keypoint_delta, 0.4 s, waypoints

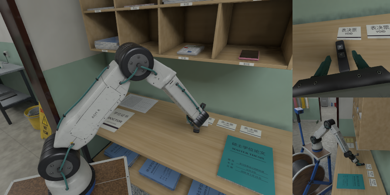R 273 624 786, 24 70 67, 94 0 -34, 66. Camera 1468, -3 48 88, 100 6 0

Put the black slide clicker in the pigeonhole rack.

R505526515501500501500500501
